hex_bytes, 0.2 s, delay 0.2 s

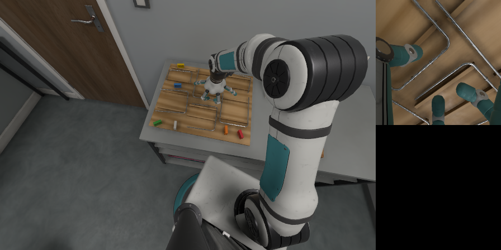R 137 688 502, 4 99 10, -33 10 -94, 56, tips 0 -44 145, 112 -37 129, 19 26 134, -19 26 134, -112 -37 129. Base. Camera 765, 0 90 43, 100 0 0

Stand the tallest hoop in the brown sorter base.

7AD7F885480E7E77B3D6380085A7EE8008008007EA7E38038167E3803800800800800800800
